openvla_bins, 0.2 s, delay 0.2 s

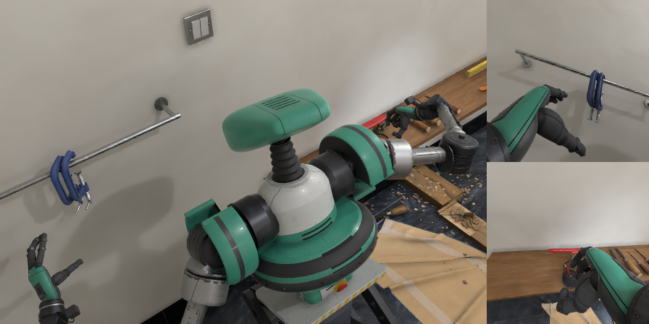R 530 -111 1801, -43 73 52, -17 -64 75, 28, tips 16 17 107, 16 77 107, 6 43 74, -10 40 66, -21 39 60. L -485 236 1318, 21 -62 75, 72 62 32, 96, tips 15 12 123, 21 -106 124, 4 -106 125, -13 -107 122, -28 -104 102. Camera 1888, -9 -74 -66

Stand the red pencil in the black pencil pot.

128 128 127 129 129 128 75 128 128 128 128 128 128 128 128 128 128 128 128 128 128 128 128 128 128 128 128 128 255 128 128 128 128 128 128 128 128 128 128 128 128 128 128 128
